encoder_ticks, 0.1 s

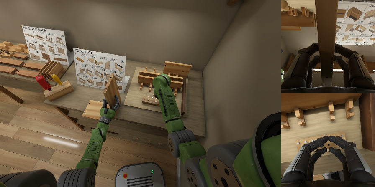R joints -3 1 29 69 21 -103 153, 570 -220 894, 25 -17 -95, -48 -87 3, 0, tips 18 -5 146, 18 8 146, -18 9 147, -18 -11 147. L joints -1 -33 67 20 162 -48 127, 569 106 940, 94 -35 0, 35 94 0, 9, tips 18 12 146, 18 -13 146, -18 -12 146, -18 12 145. Torso joints 827. Base. Camera 103 -10 1662, 55 -7 -83, -13 -99 0
2016,2058,2383,2837,2291,877,3791,0,18,-5,146,18,8,146,-18,9,147,-18,-11,147,2040,1669,2806,2272,3890,1498,3488,9,18,12,146,18,-13,146,-18,-12,146,-18,12,145,827,0,0,2048

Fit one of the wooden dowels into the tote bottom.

1997,2068,2429,2847,2336,773,3684,0,18,-2,145,18,4,144,-18,2,145,-18,-3,144,2041,1670,2802,2271,3891,1495,3488,0,18,-21,125,18,34,108,-18,36,105,-18,-33,111,827,0,0,2048
